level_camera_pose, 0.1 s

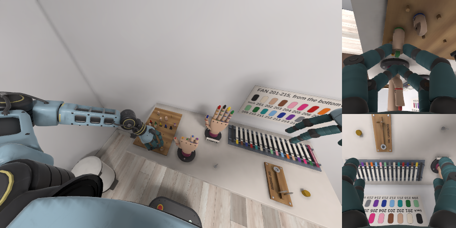R 430 300 160, 0 100 0, -94 0 33, 112, tips 19 -66 131, 19 66 131, -19 66 131, -19 -66 131. L -66 556 284, 50 86 -5, 9 0 100, 10, tips 19 11 129, 19 -15 130, -19 -6 130, -19 3 130. Base. Camera 616, 0 75 66, 100 0 0
R608575290500600500406500533112t500500500i500500500m500500500r500500500 L484639321550586495509500600010t500500500i500500500m500500500r500500500 B500500500

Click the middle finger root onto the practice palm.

L484639321550586495509500600000t500473483i500541470m500538468r500463467
